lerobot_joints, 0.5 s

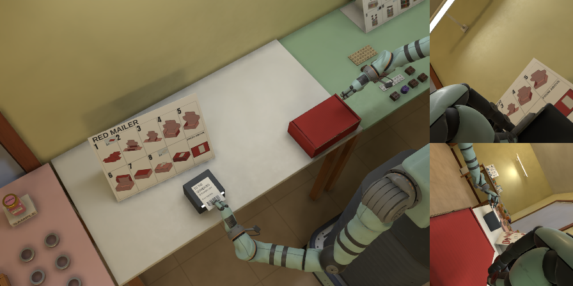R joints 87 55 -115 90 14 37 25, 485 -94 916, 22 43 -88, -14 90 40, 0, tips 12 37 104, 17 45 105, 3 42 105. L joints -5 23 36 71 -53 52 50, 402 569 861, 88 5 -47, -46 -3 -89, 0, tips 13 -33 104, 18 -43 106, 3 -44 106. Torso joints 291. Base. Camera -116 890 2404, 42 -26 -87, -54 -84 -1
{"right_j1.pos": 86.9, "right_j2.pos": 54.6, "right_j3.pos": -114.9, "right_j4.pos": 89.8, "right_j5.pos": 14.4, "right_j6.pos": 37.4, "right_j7.pos": 25.1, "right_grip.pos": 0, "right_thumb_x.pos": 12.4, "right_thumb_y.pos": 37.2, "right_thumb_z.pos": 104.0, "right_index_x.pos": 17.4, "right_index_y.pos": 45.4, "right_index_z.pos": 104.9, "right_middle_x.pos": 3.4, "right_middle_y.pos": 41.5, "right_middle_z.pos": 104.9, "left_j1.pos": -5.4, "left_j2.pos": 23.2, "left_j3.pos": 36.5, "left_j4.pos": 71.4, "left_j5.pos": -52.6, "left_j6.pos": 51.7, "left_j7.pos": 49.7, "left_grip.pos": 0, "left_thumb_x.pos": 12.7, "left_thumb_y.pos": -33.0, "left_thumb_z.pos": 104.2, "left_index_x.pos": 17.9, "left_index_y.pos": -42.8, "left_index_z.pos": 105.5, "left_middle_x.pos": 3.1, "left_middle_y.pos": -43.9, "left_middle_z.pos": 105.8, "t1.pos": 291.0, "forward.pos": 0.0, "left.pos": 0.0, "turn_left.pos": 0.0}

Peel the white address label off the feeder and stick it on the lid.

{"right_j1.pos": 86.9, "right_j2.pos": 54.5, "right_j3.pos": -114.9, "right_j4.pos": 89.7, "right_j5.pos": 14.4, "right_j6.pos": 37.4, "right_j7.pos": 25.2, "right_grip.pos": 0, "right_thumb_x.pos": 12.5, "right_thumb_y.pos": 39.9, "right_thumb_z.pos": 103.6, "right_index_x.pos": 17.8, "right_index_y.pos": 43.7, "right_index_z.pos": 104.9, "right_middle_x.pos": 3.5, "right_middle_y.pos": 40.6, "right_middle_z.pos": 104.4, "left_j1.pos": -8.3, "left_j2.pos": 28.1, "left_j3.pos": 28.7, "left_j4.pos": 71.2, "left_j5.pos": -38.3, "left_j6.pos": 47.8, "left_j7.pos": 43.6, "left_grip.pos": 0, "left_thumb_x.pos": 13.8, "left_thumb_y.pos": -45.2, "left_thumb_z.pos": 100.1, "left_index_x.pos": 16.8, "left_index_y.pos": -33.4, "left_index_z.pos": 101.5, "left_middle_x.pos": 4.3, "left_middle_y.pos": -37.5, "left_middle_z.pos": 102.8, "t1.pos": 291.0, "forward.pos": 0.0, "left.pos": -0.1, "turn_left.pos": 0.0}
